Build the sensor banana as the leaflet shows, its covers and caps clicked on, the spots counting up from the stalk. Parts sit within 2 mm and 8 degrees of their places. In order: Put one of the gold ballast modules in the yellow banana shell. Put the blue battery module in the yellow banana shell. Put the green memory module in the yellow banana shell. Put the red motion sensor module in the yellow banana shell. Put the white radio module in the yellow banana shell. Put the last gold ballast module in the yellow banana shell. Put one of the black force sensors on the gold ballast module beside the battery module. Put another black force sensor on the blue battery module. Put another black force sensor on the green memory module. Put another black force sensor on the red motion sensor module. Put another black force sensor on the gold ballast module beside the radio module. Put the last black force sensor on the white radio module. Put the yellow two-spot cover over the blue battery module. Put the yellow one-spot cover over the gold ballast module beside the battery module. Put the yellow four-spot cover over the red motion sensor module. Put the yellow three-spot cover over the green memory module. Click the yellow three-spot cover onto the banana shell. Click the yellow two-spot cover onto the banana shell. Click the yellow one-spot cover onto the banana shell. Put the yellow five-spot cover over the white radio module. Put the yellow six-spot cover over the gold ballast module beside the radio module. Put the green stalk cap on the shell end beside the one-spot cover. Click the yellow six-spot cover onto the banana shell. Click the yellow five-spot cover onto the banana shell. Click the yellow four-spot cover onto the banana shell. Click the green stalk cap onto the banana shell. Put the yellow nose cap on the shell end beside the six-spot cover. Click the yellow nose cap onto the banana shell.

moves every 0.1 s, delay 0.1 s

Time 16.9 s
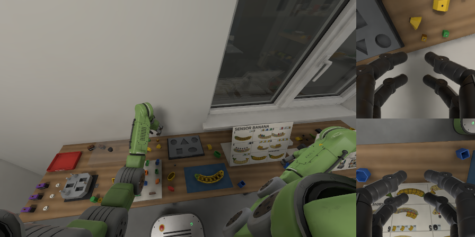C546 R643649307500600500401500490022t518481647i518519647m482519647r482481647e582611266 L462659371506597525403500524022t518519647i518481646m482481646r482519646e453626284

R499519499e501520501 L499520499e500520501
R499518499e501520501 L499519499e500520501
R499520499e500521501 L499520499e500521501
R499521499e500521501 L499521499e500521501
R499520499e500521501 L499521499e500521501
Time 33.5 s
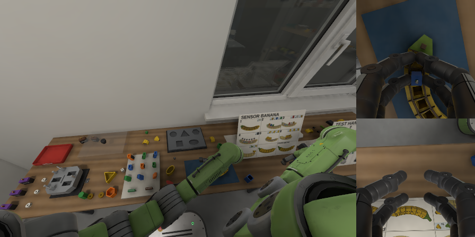C546 R643648307500600500401500490022t518481647i518519647m482519647r482481647e582609267 L539673310475597505518500598000t518506646i518493646m482487647r482516647e492621263

L499501499t500513501i500488501m500493500r500503500
Lt500511501i500489501m500493500r500504501
hold
Li500497500m500498500r500501500
hold
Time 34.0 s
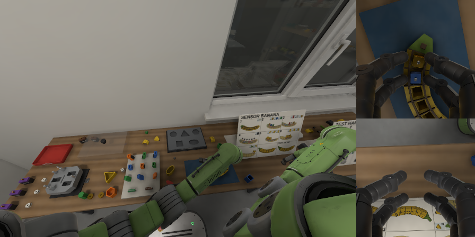C546 R643648307500600500401500490022t518481647i518519647m482519647r482481647e581609267 L539674310475597505518500598023t518520647i518481647m482480646r482520647e492622263

hold
hold
L499490499
L498480500t500499500m500501500
L490471506500496498500
L479468515499490496500
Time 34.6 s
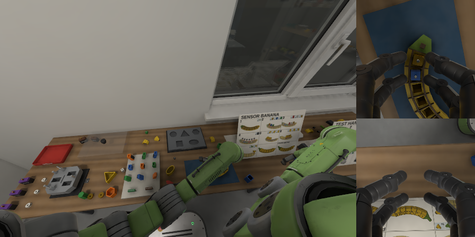C546 R643648307500600500401500490022t518481647i518519647m482519647r482481647e581609267 L539668310476597504517500599023t518519647i518480647m482480646r482520646e490618264

L465477526499483493500
L453489534500478491500
L448496538501475490500
L448498538501475490500
L448499537502475490500
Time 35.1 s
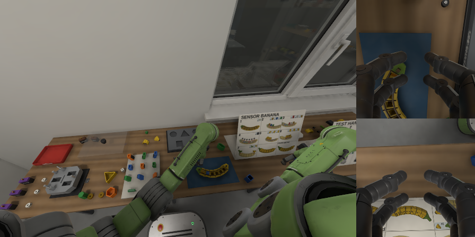C546 R643648307500600500401500490022t518481647i518519647m482519647r482481647e582609267 L517660327492600499480500598023t518519647i518480647m482481646r482520646e476621270

L449500536504475491500
L449500537505475491500
L449499537506476492500
L449499536507476492500
L449499536508475493500
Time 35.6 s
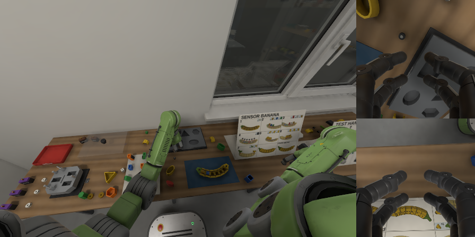C546 R643648307500600500401500490022t518481647i518519647m482519647r482481647e582609267 L490660348509599506438500578023t518519647i518480647m482481646r482520646e462628276

L449499536509475493500
L450499536509475494500
L450500536510475495500
L450500536511475496500
L451499535511475497500
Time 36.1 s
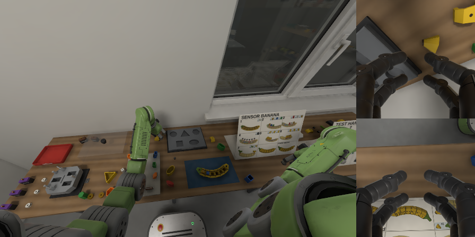C546 R643648307500600500401500490022t518481647i518519647m482519647r482481647e582609266 L463660369513595527409500541023t518519647i518480647m482481646r482520646e451631281

L453500535511476498500
L460506531510480499500
L469512525508485500500
L483516516505492500500
L495516508
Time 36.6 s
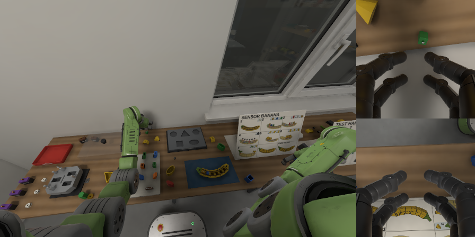C546 R643648307500600500401500490022t518481647i518519647m482519647r482481647e582609266 L441663386503589545400500505023t518519647i518480647m482481646r482520646e446630284

L499510503
L500503500
hold
hold
L500505499
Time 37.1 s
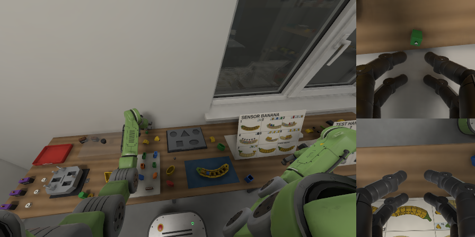C546 R643648307500600500401500490022t518481647i518519647m482519647r482481647e582609266 L440667388502589546400500505023t518519647i518480647m482481646r482520646e446630284

L500511500500499500500
L500515500
L500517500
L499515500
L499509499500500500500t500497500i500503500m500502500r500497500
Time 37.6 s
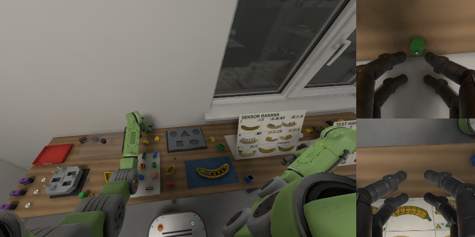C546 R643648307500600500401500490022t518481647i518519647m482519647r482481647e582609266 L441674388502589546400500504023t518519647i518480647m482481646r482520646e446631283

L499505499t500495500i500505500m500504500r500495500
L499503499t500495500i500505500m500504500
Lt500495500i500505500m500504500r500495500
Lt500499500i500501500m500504500r500495500
Lm500504500r500495500
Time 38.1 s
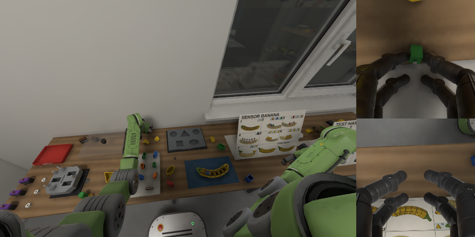C546 R643648307500600500401500490022t518481647i518519647m482519647r482481647e582609266 L440677388502589546400500504014t518514647i518484647m482486646r482514647e446631283

Li500500499m500505500r500495500
Lm500505500r500495500
Lm500505500r500495500
L500498499m500505500r500495500
L500490499t500497499i500502499m500502499r500498499
